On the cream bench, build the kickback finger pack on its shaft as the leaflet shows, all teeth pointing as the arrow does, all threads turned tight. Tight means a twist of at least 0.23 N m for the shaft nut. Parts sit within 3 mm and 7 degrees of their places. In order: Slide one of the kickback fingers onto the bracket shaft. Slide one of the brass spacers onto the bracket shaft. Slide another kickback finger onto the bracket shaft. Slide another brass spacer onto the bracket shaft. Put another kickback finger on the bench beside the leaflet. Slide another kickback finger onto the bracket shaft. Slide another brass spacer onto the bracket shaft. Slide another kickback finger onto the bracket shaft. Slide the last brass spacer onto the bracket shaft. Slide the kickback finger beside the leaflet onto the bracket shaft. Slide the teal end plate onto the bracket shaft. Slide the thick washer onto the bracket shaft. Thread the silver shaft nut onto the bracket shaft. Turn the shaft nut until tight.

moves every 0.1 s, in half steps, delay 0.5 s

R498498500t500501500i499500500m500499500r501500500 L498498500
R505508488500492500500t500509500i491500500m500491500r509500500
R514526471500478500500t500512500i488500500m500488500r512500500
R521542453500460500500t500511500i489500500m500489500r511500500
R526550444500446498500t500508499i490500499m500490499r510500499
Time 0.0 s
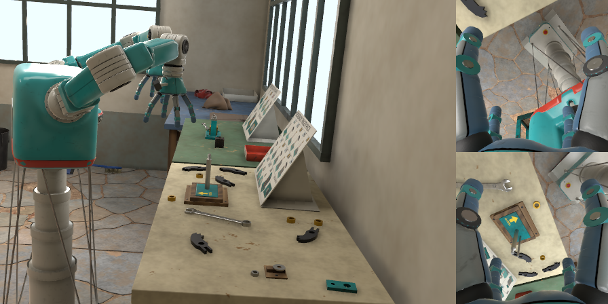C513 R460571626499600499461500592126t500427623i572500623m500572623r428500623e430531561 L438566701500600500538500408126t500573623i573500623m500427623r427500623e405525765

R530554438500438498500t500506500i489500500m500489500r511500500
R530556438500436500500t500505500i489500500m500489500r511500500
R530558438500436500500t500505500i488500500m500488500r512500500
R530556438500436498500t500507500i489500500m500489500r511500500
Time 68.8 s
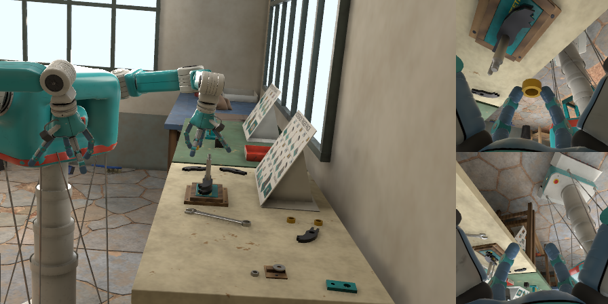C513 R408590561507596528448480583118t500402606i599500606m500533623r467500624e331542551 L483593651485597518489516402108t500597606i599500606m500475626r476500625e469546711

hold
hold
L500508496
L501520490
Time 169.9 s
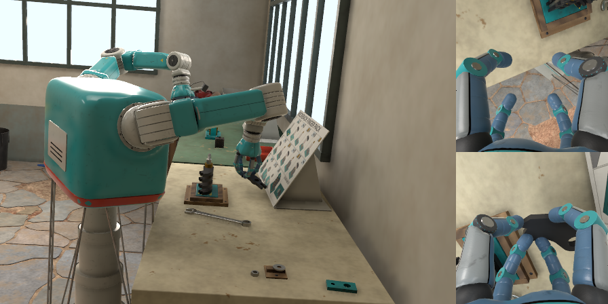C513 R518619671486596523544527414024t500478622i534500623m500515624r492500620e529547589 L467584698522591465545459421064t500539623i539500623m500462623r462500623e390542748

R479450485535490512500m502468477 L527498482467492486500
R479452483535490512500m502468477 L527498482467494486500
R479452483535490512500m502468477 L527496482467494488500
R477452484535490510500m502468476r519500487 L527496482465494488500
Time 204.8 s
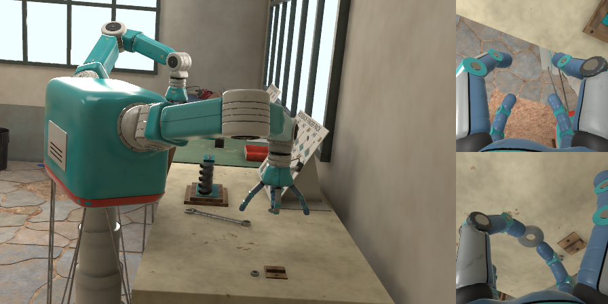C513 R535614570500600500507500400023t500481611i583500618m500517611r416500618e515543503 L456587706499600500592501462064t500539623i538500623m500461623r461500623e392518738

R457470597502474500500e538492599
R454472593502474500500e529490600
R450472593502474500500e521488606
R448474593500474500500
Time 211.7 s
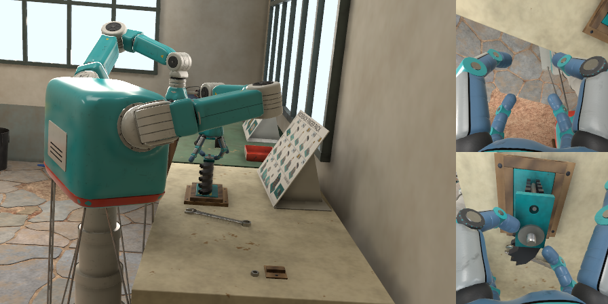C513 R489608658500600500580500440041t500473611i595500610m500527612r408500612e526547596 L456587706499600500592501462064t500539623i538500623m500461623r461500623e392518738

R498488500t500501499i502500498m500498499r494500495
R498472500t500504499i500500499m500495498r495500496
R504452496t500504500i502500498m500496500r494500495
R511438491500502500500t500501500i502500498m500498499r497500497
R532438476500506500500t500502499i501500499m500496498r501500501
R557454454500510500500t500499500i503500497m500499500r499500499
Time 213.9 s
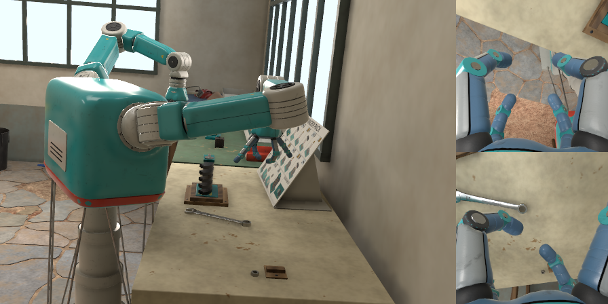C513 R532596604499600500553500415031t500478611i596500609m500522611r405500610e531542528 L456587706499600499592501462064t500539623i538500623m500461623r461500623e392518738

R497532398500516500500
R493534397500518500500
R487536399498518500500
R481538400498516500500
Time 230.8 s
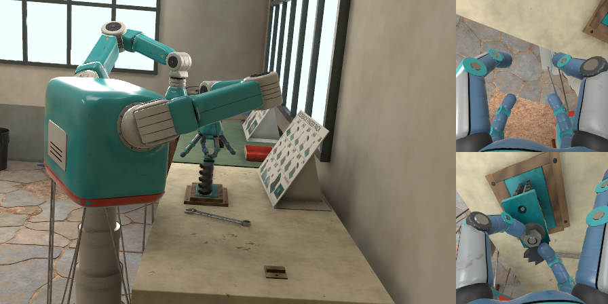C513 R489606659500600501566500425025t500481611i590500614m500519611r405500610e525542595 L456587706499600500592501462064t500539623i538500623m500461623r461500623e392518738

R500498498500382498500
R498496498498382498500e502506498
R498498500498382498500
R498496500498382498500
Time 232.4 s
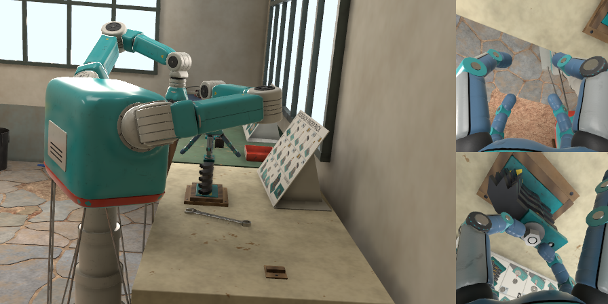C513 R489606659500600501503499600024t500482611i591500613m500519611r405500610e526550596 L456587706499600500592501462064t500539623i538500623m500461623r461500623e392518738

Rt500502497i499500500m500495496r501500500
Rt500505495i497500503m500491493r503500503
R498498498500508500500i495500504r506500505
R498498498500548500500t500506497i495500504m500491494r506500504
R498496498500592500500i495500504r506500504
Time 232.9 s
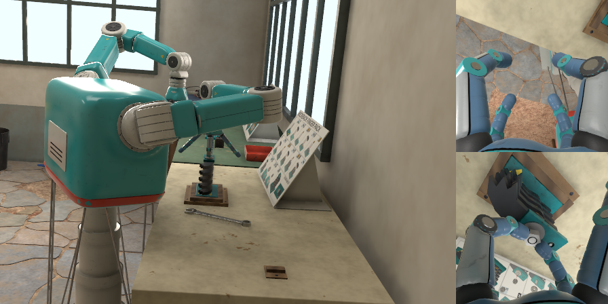C513 R489606659500600501503499600014t500487612i595500610m500514612r405500610e526550596 L456587706499600500592501462064t500539623i538500623m500461623r461500623e392518738

R498496500500614502500t500505497i495500503r504500503
R498498500502616502500r506500504e498484498
R498498500502618500500i498500501
R498498500502618500500i495500503r502500501
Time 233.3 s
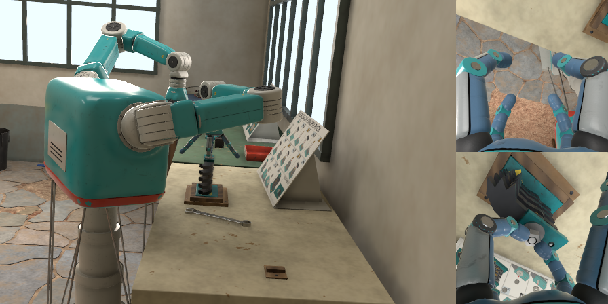C513 R489606659500600500517500598013t500487610i590500614m500513610r410500614e526550596 L456587706499600500592501462064t500539623i538500623m500461623r461500623e392518738

R498496500502618500500i494500503r501500501
R498496498502618502500
R498498498500618502500
R498498498500616502500i496500502r499500499
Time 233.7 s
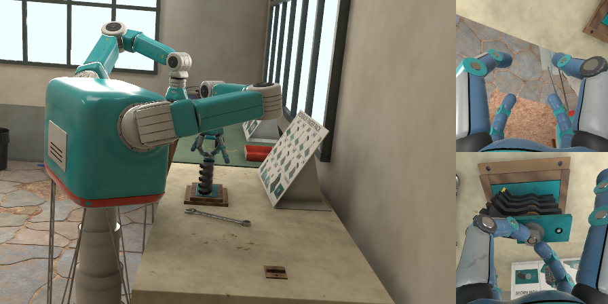C513 R489606659500600500586500552013t500487610i585500617m500513611r417500619e526547596 L456587706499600500592501462064t500539623i538500623m500461623r461500623e392518738

R498498498502618500500
R498498498502618500500e494478500
R498496500500618502500
R498496500500618502500
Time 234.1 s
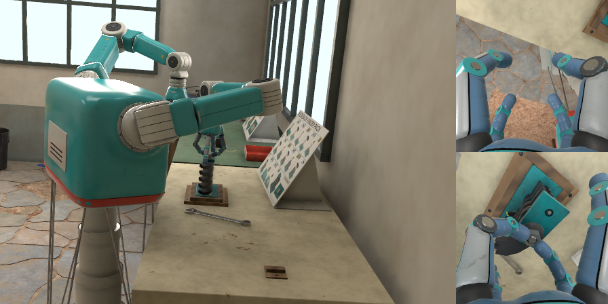C513 R489606659500600500594500467013t500487610i579500620m500513611r417500619e525544595 L456587706499600500592501462064t500539623i538500623m500461623r461500623e392518738

R498496500502618500500
R498496498502618500500
R498496498500618502500
R498496500500618502500
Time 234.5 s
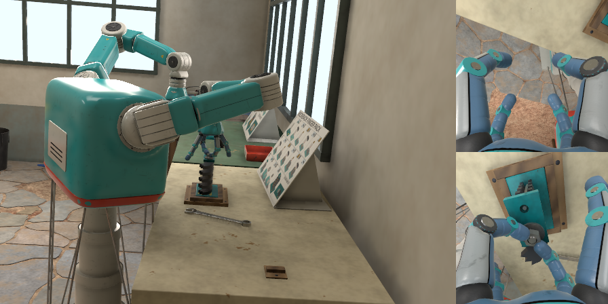C513 R489606659500600500535500406013t500487611i576500622m500513610r420500620e524540596 L456587706499600500592501462064t500539623i538500623m500461623r461500623e392518738

R498498500500616500500e488474503
R498498500502618500500
R496498500502618502500
R496496500500618502500
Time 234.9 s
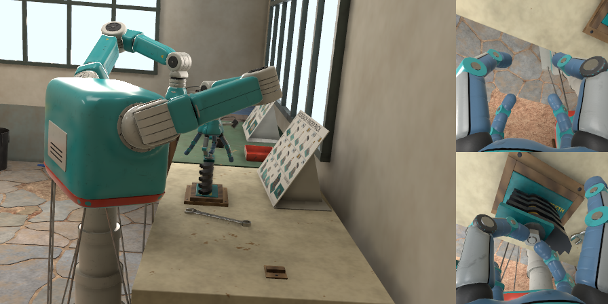C513 R489606659500600500451500413013t500487611i576500622m500513610r420500621e523537595 L456587706499600500592501462064t500539623i538500623m500461623r461500623e392518738

R496496500500618502500
R496496500500610500500
R496496498500568500500
R498498498500526500500
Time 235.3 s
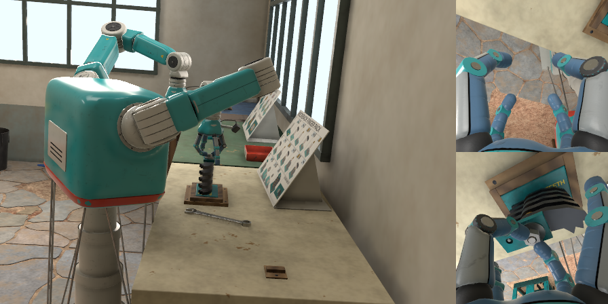C513 R489606659500600501402500482013t500487611i576500622m500513610r420500621e520531596 L456587706499600500592501462064t500539623i538500623m500461623r461500623e392518738

hold
hold
Rt500505497m500494497r496500498
Rt500502499m500498499r499500499
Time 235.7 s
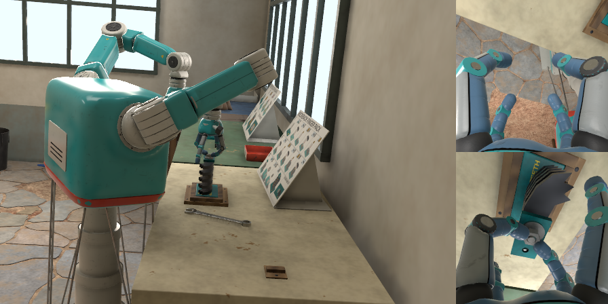C513 R489606659501600500414500552012t500486611i576500622m500512610r420500621e518527596 L456587706499600500592501462064t500539623i538500623m500461623r461500623e392518738

Rt500499500m500501500r501500500
Rt500498500m500502500r501500501
Rt500496500m500504500
Rt500496500m500504500r499500500
Ri505500498m500504500r497500498
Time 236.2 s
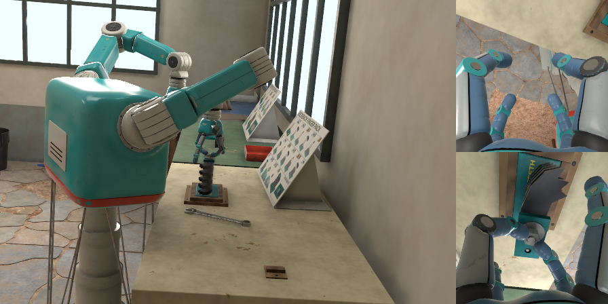C513 R489606659500600500416500554012t500486611i576500622m500512610r419500620e518527596 L456587706499600500592501462064t500539623i538500623m500461623r461500623e392518738

R498496500i512500493m500503501r492500494
R498496500500492500500i512500493r489500492
R498496500500452500500i511500493m500502501
R500498500500408500500i511500492
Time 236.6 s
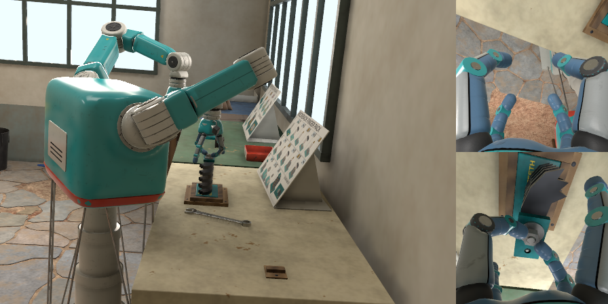C513 R489606659500600500415500553018t500483611i576500622m500515610r419500620e518527596 L456587706499600500592501462064t500539623i538500623m500461623r461500623e392518738

R500498498500386498500r496500497
R500498498500384498500i505500496r497500497
R498498500500384498500r497500497
R498498500500382498500r497500497e508518501
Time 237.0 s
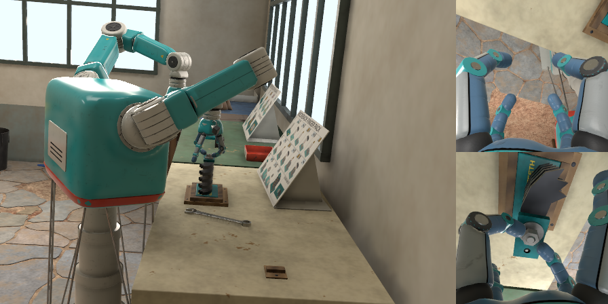C513 R488606659500600500412500548024t500481611i586500616m500518611r414500617e518528596 L456587706499600500592501462064t500539623i538500623m500461623r461500623e392518738

R498498498500380498500i501500499r497500497
R498498498498382498500
R500498500498382498500 L498498498
R500498500500384498500
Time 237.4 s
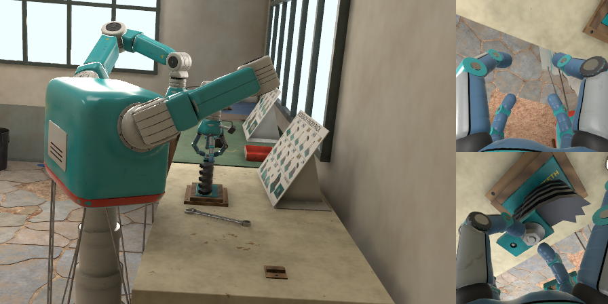C513 R489606659500600500405500468025t500481611i595500610m500519611r409500613e521534596 L456587706499600500592501462064t500539623i538500623m500461623r461500623e392518738

R500498498500384498500
R498496498498382500500
R498496498498382498500
R498498500500382498500
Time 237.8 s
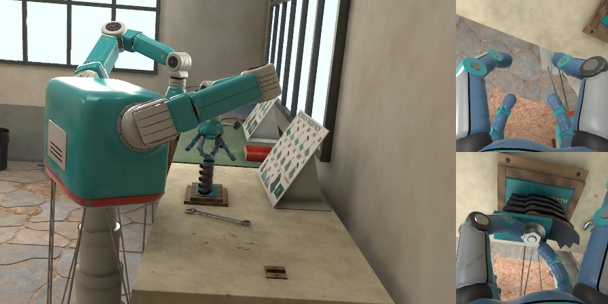C513 R489606659500600500465500406025t500481611i595500609m500519611r410500614e523538596 L456587706499600500592501462064t500539623i538500623m500461623r461500623e392518738

R498498500500382500500i502500498
R498498500498382500500e502510500
R500498498498382498500
R498498498500382498500
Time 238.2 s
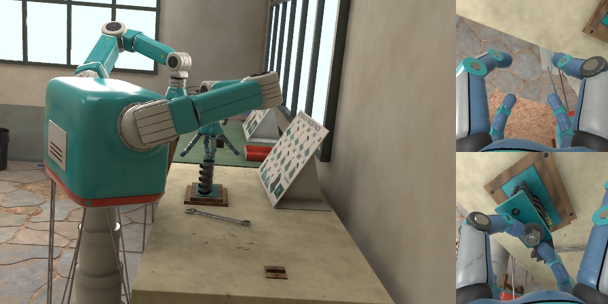C513 R489606659500600500549500413025t500481611i595500610m500519611r410500614e524542596 L456587706499600500592501462064t500539623i538500623m500461623r461500623e392518738

R498498498500382500500
R500498500498382498500
R498498500500382498500
R498498500500384500500
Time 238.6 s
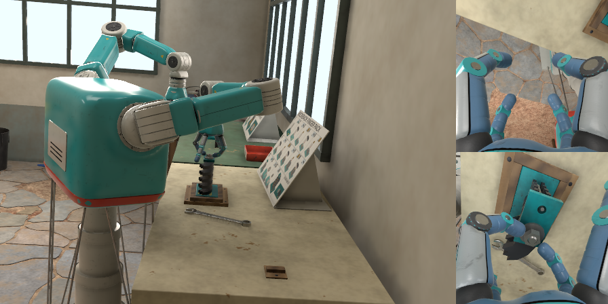C513 R489606659500600500598500482025t500481611i595500610m500519611r410500614e525545596 L456587706499600500592501462064t500539623i538500623m500461623r461500623e392518738

R500498498498384498500
R500496500498390498500
R498496500500430500500
R498498498500474500500
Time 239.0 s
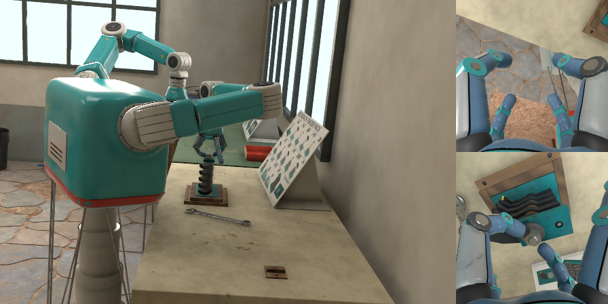C513 R489606659501600500577499564025t500481611i595500610m500519611r410500614e526548596 L456587706499600500592501462064t500539623i538500623m500461623r461500623e392518738

hold
hold
hold
hold
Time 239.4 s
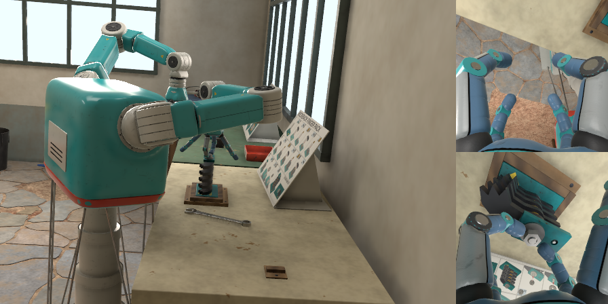C513 R489606659500600500507500600025t500481611i595500610m500519611r410500614e526551596 L456587706499600500592501462064t500539623i538500623m500461623r461500623e392518738

Rt500505500i501500499m500495500r494500494
hold
Rt500505500m500495500
Rt500505500i502500498m500495500
Rt500504500m500499500
Rt500501499m500497498
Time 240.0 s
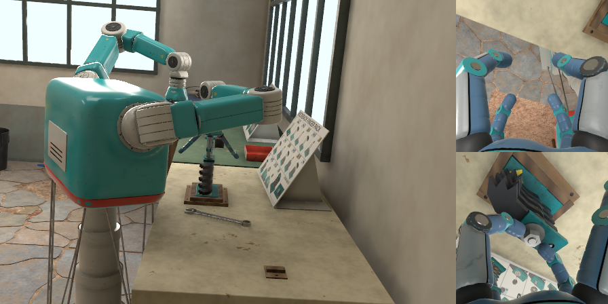C513 R489606659500600500503500600025t500481611i595500610m500519611r410500614e526551596 L456587706499600500592501462064t500539623i538500623m500461623r461500623e392518738

Rt500502497i501500499m500494495r497500498
Rt500505495i498500502m500490493r501500500
R498498500500526500500i495500504m500490493r504500503
R498496500500572500500i494500505m500490494r505500504e498486500
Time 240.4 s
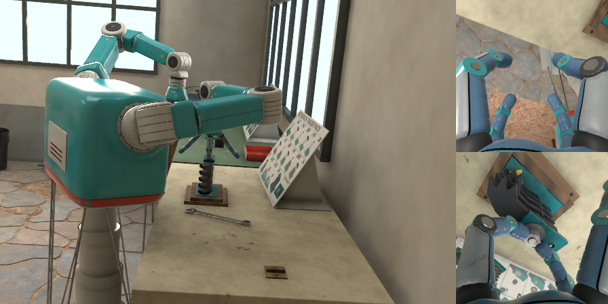C513 R489606659500600500503500600014t500487612i594500610m500514612r408500612e526551596 L456587706499600500592501462064t500539623i538500623m500461623r461500623e392518738

R498496498502606500500i494500504m500491495r505500504
R498496498502616500500i495500503r506500504
R498498498502618502500i496500503
R498498500502618502500i495500503r504500503
